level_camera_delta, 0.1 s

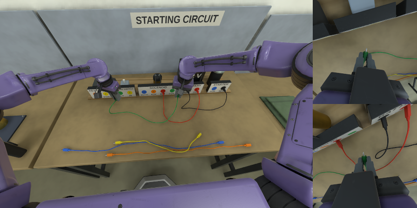R 125 494 441, -7 99 10, 99 8 -15, 13. L -224 503 426, 12 99 6, 93 -9 -36, 13. Base. Head -5 53. Camera 1487, 0 80 61, 100 0 0

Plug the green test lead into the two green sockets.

R486530531501483502487 L495524525501466499487 E500500
